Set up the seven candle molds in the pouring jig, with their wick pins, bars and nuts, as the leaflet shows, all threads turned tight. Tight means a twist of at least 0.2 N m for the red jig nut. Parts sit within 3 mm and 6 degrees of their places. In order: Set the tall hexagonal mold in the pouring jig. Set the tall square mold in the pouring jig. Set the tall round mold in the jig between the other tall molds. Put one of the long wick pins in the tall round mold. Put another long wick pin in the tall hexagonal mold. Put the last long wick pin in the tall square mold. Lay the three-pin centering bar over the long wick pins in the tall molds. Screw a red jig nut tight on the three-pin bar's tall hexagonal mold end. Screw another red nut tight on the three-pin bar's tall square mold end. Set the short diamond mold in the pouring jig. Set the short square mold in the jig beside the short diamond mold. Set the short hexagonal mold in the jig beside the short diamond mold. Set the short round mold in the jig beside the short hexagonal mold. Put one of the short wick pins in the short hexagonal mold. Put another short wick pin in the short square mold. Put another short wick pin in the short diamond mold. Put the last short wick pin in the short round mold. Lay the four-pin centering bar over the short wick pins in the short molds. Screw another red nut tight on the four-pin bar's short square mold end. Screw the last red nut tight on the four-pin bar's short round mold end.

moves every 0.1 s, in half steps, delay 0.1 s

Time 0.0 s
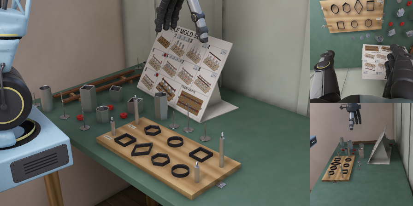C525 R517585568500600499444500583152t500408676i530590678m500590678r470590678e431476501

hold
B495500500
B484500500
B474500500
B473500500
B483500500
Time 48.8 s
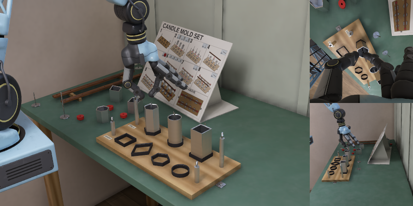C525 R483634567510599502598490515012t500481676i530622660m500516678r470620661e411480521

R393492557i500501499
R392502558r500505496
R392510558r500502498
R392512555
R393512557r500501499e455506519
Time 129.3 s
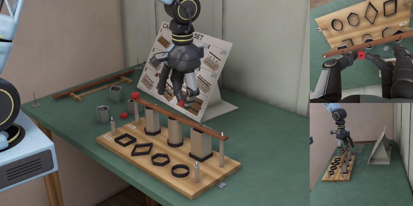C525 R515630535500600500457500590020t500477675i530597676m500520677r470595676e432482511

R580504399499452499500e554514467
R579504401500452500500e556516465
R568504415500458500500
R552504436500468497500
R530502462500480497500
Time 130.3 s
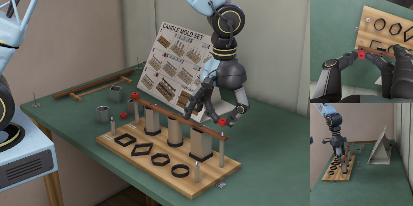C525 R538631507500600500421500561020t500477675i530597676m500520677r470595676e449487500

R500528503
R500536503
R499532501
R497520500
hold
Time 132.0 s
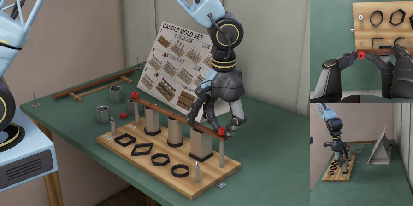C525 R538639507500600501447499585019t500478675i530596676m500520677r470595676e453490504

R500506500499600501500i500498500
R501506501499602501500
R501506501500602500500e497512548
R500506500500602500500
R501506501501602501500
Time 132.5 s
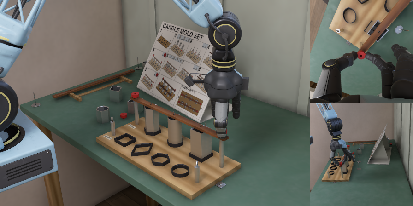C525 R538639507500600500534499594020t500477675i530594676m500520677r470595676e451492514

R501504501501602501500e495520549
R500504500500602500500
R501506501499602501500
R501504501500602500500
R501504501500602500500e496528557
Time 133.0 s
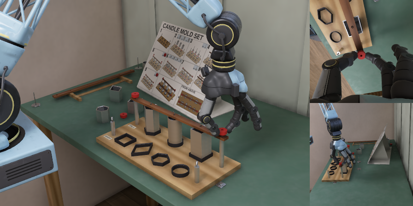C525 R538639507500600500596500529019t500477675i530594676m500520677r470595676e450497526

R501504501501604501500
R501504501501602501500
R500504500500600500500e496534557
R500504500499598501500
R501504501499598501500
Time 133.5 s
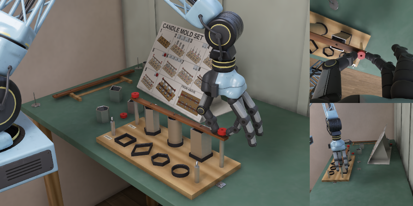C525 R537639507500600500581500441020t500477675i530594676m500520677r470595676e448503540

R500504500501598501500e498540552
R500504500500598500500
R501504501500598500500t500516494m500478491
R500504500500596500500e499544548
R500504500501596501500
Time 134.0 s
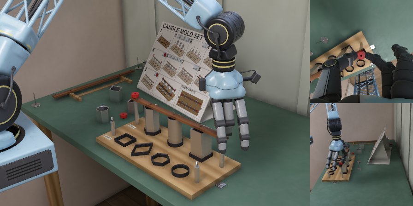C525 R537639507500600500506500400020t500477675i530594676m500520677r470595676e447513553

R501504501501594501500e502548545
R501504499500594500500
R500504500500594500500
R500504500500592500500e502546537
R500504500501590501500
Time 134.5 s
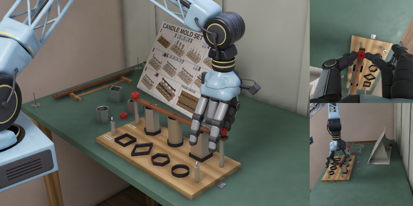C525 R537639507500600500428500430019t500477675i530594676m500520677r470595676e447524564

R500504500500590500500e502548534
R500502500500590500500
R501502501500590500500e502548528
R500504500501590501500
R500502500501590501500e504546524
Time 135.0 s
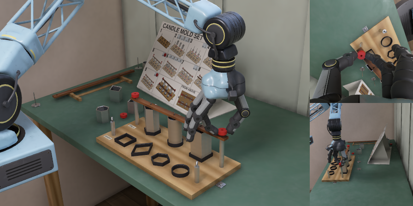C525 R537639507500600500400500505019t500477675i530594676m500520677r470595676e447536572

R501502501500580500500
R500504500500548500500
R500502500
hold
hold
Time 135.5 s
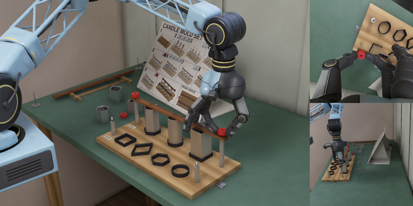C525 R537639507500600500412500548019t500477675i530594676m500520677r470595676e448543576

R500502500500498500500t500510497m500485495
R500502500500496500500t500502499m500496499
R500502500500494500500t500499500m500501500
R500502500500488500500
R500502500500460500500m500501500e497486494
R500500500500432500500t500499500
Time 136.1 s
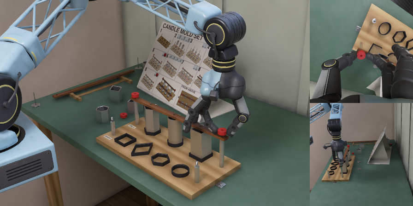C525 R537639507500600500410500544023t500476675i530594676m500522677r470595676e448542575

R499498499500416500500t500497500i500502499m500503500r500502499e497462480
R500498500500412497500t500496500
R499500501500410497500e496458476
R500498500499410499500t500499500i500506497r500506497
R501498499499410499500i500514493m500501500r500515491
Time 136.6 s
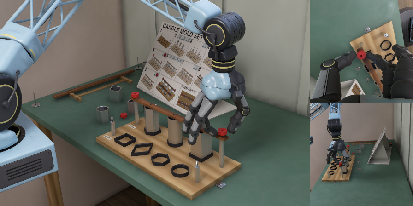C525 R537639507500600500404500473029t500472675i530595675m500525677r470596676e447533570

R501498499500410500500t500499500i500521488m500502500r500520488e499458467
R500500497500410500500r500519487
R500500500500410500500i500513491r500514490
R500498500499408499500i500509493e499458465
R500498500499408499500r500505496
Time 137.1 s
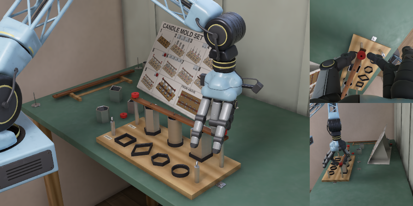C525 R537639507500600500456500410032t500471675i530618663m500527678r470620661e447521561

R501500501500408500500i500504497
R500500500500406500500e502462456
R500498497499404499500
R499498501499404499500i500501499
R500498500500404500500e503464452
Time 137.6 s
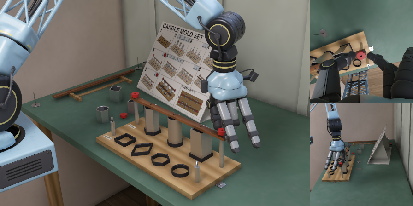C525 R538639507500600500540500408033t500471675i530623658m500527678r470624657e448511550

R501500499500404500500
R501500501500402500500
R500498500500402500500e505470451
R500498500500402500500
R499500501500402500500
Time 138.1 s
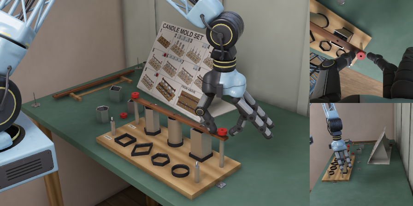C525 R538639507500600500597500474033t500471675i530623659m500527678r470624657e449502536

R500500500501402499500e503476452
R499498499501404499500
R499500501499404499500
R500498500499402499500
R500500500500402500500e506486458
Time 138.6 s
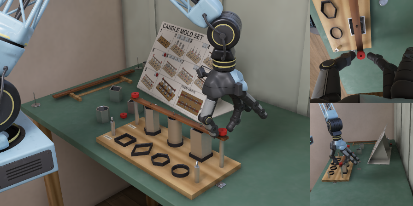C525 R538639508500600500580500560033t500471675i530623659m500527678r470624657e450495524

R499498499500404500500
R499500501500404500500
R500498500500402500500
R500500497500402500500e506490463
R499500499500412500500
